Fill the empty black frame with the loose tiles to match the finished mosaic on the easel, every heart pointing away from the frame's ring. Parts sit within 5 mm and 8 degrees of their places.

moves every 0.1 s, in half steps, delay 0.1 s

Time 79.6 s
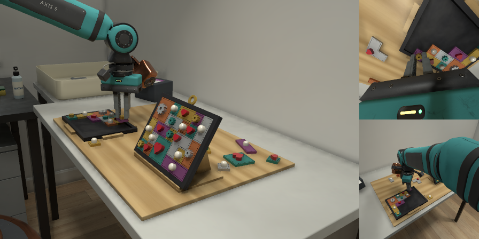C519 R458579482500600500402500520015

R498504498
hold
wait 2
R498502500500502500500
R496506501
R496510501
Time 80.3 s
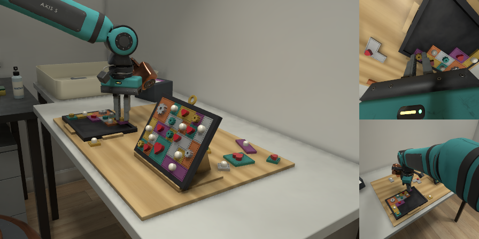C519 R458580482500600500402500520015

R498510500
R500508502
R501504506
R499502506
R498502502
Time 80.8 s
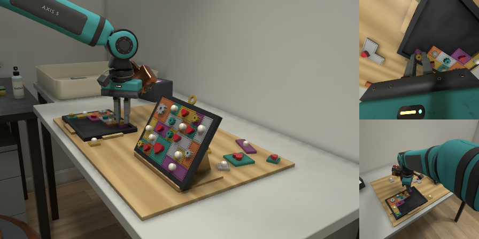C519 R458583482500600500402500520015

hold
hold
hold
R498498500500500498510
R498498500500500498504
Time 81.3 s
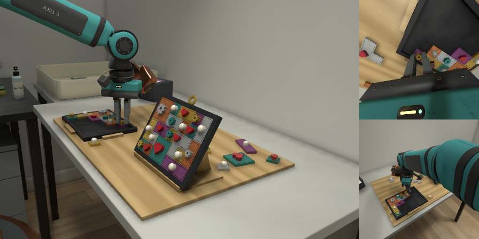C519 R458583483500600500402500520025

hold
hold
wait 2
R500478498
R502458498500502502500
R517440494498510502500
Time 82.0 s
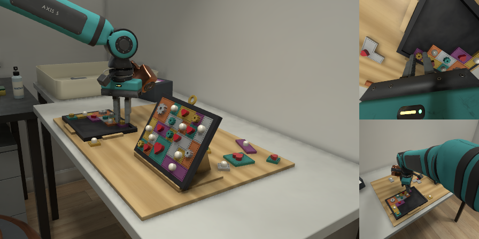C519 R458580482500600500402500521019

R537438490496522501500
R569444478494538501500
R590456466491550504500
R605468455489558506500
R606478448490558506500
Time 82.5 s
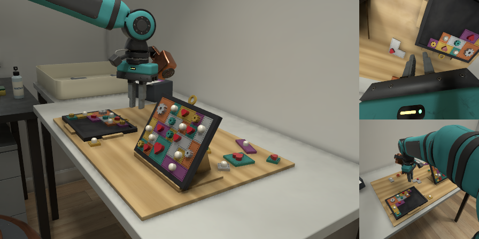C519 R475568477496600495413499550019

R605484442489558505500
R601490435490558506500
R598494431490560507500
R594500426492560509500
R591506421493558510500
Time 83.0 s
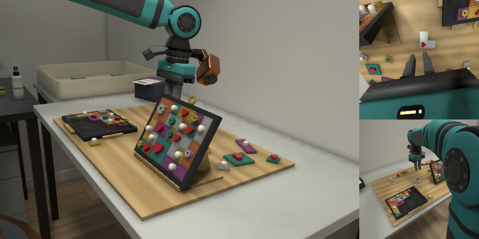C519 R499566462487599493447499585019

R586512416495556509500
R576520417496554509500
R563528422496552509500
R544538442496540507500
R527542462498526504500
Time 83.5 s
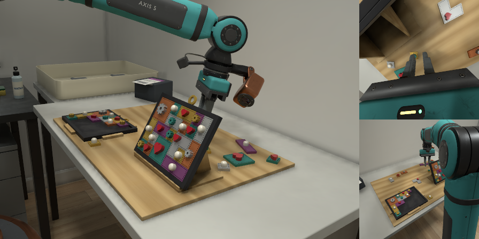C519 R516572444477597498487499599019

R509532482499512502500
R501516492
R498504499
hold
hold
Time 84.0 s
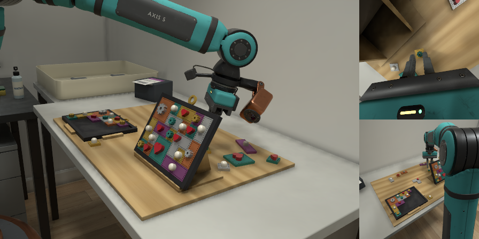C519 R518577441475597499492499600019

hold
R498508499498500499510
R497518501
R497526501500500500500
R497524501
R498520499
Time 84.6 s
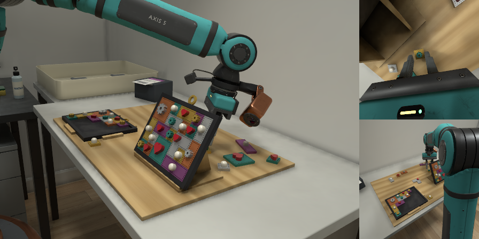C519 R518581442475597498492500600029

R498516499
hold
hold
hold
hold
hold
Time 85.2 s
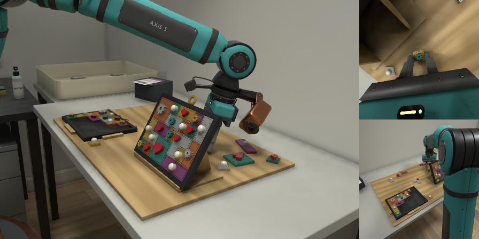C519 R518584441475597498492500600029

hold
R496496501
hold
hold
R497498501
hold
hold
R498496499500500500470
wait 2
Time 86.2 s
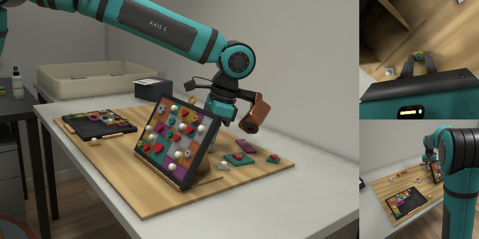C519 R517584442475597498492500600016

hold
R497486501
R497468501
R492450510501498498500
R484440526501494498500
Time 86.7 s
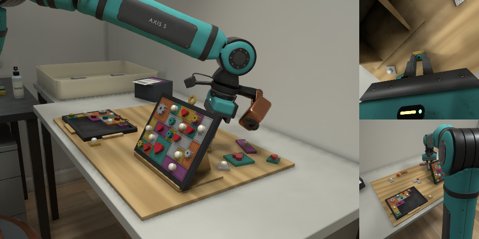C519 R517579442476597498492500600015

R467442550500490500500
R450450571500486500500
R435460584500484500500
R424468588500484500500
R416474583500484500500
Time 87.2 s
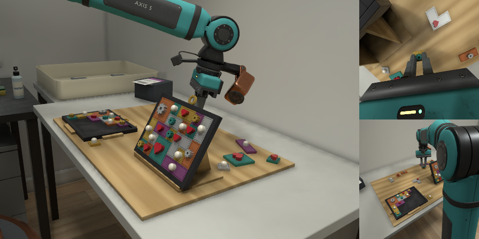C519 R506569458476597495481500598015

R411480579502482501500
R406484573502482501500
R400486568502482501500
R396488561500482500500
R393492555500482500500
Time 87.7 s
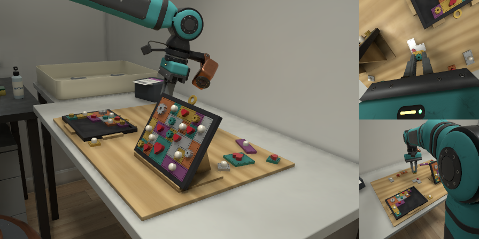C519 R484566475477597492467500594015

R390496548502484501500
R386500541502484501500
R384502532502482501500
R383506526500482500500
R385514519500484500500
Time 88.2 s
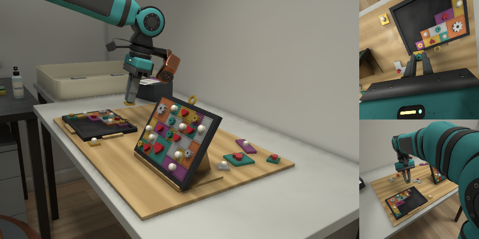C519 R458566484479597489453500589015

R390522510501484501500
R408530503501486501500
R435536499501490501500
R463538499
R483534499
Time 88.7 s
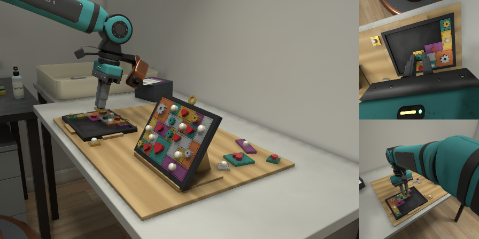C519 R439574486479597487445500584015

R494526500
R499520499
R499514499
R499510499
R499506499
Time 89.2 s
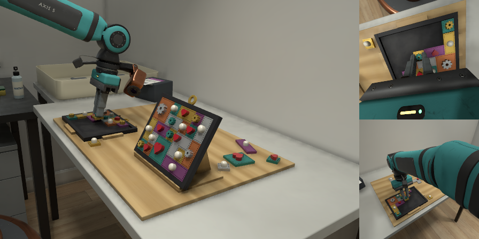C519 R439579486479597487445500584015

hold
hold
hold
R499504499500498500500
R499508499
R499512499500498500500
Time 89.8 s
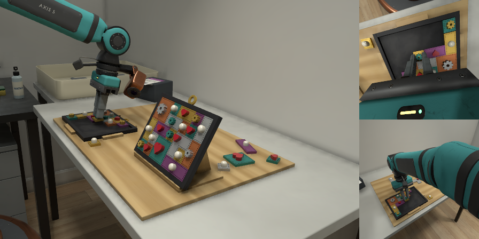C519 R439580486479597487445500583015

R497510500
R497508503
R500506506
hold
R500502503
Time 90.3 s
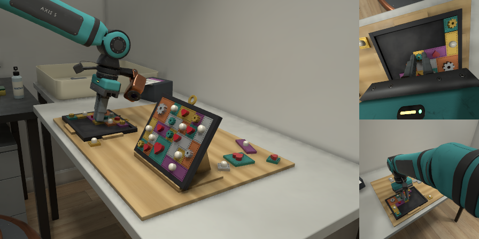C519 R439583486479597487444500583015

hold
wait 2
R499500498502500499510
R499500498502500499504
hold
hold
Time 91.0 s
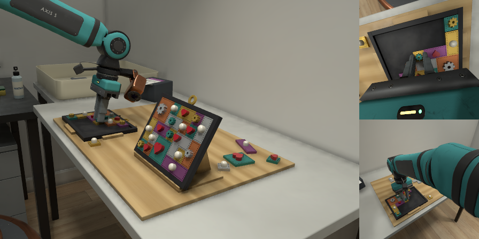C519 R439583486480597487444500583019

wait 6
R499478498
R503460500
R521446500498500501500
R545446500498502501500
R578452498497504503500
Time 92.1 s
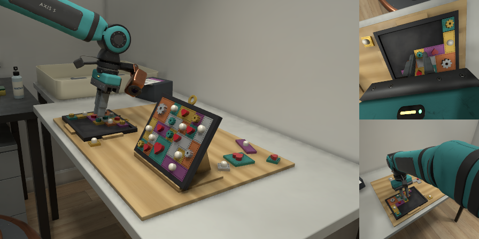C519 R441576486480597487444500583019

R600460493497508503500
R612472485497508503500
R615478476498508504500
R614482467498508504500
R612486463497508503500
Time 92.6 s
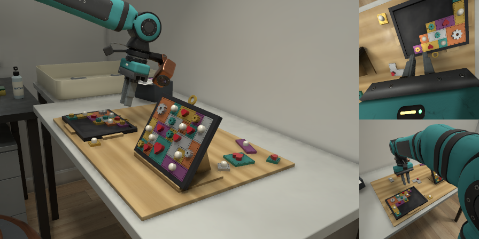C519 R465568483476596487449499586019

R608488455497508503500
R605490448497508503500
R602492439497508503500
R600494434499506501500
R594496427499506501500
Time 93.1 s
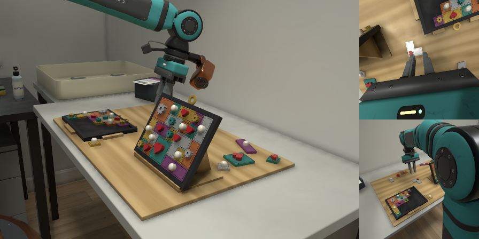C519 R491566471472595487455499589019

R588498421497508503500
R582500415497508503500
R577502410497508503500
R570504404497506503500
R562506399497506503500
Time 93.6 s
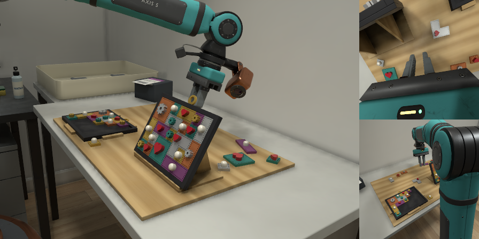C519 R512567452469594488461499592019

R556510396497508503500
R548514395497508503500
R540520396497508503500
R530524403497506503500
R519532424
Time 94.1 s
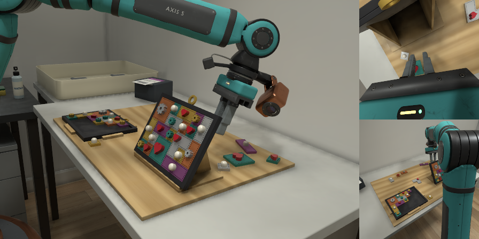C519 R524570428465593489467499594019

R511534448497502500500
R504526474
R501514490
hold
hold
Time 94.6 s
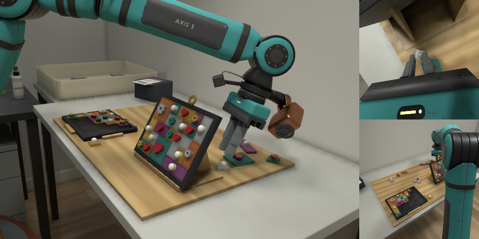C519 R527577418464593488469500595019

hold
R497498500
hold
R497502500500500500508
R496510499
R496520499
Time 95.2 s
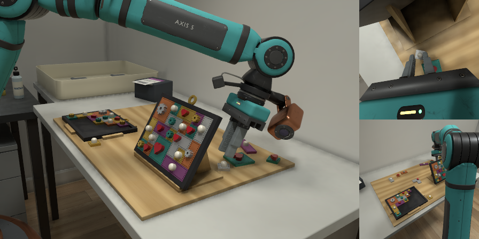C519 R527578418464593488468500595027

R496526499
R497524500
R497520500
R497512500
hold
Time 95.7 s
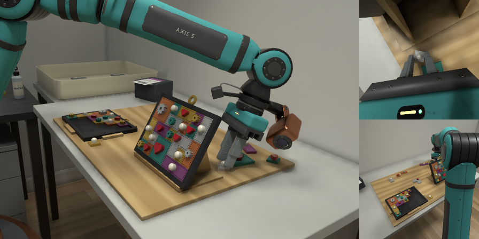C519 R526584418464593488469500595027

hold
hold
R497496500500500500472
hold
hold
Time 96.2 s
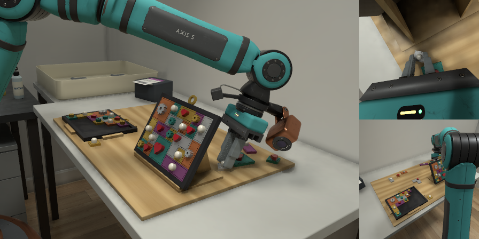C519 R526584418464593488469500595013

hold
R498486499
R498468499
R495452512
R487444534500496500500
R475446563500492500500
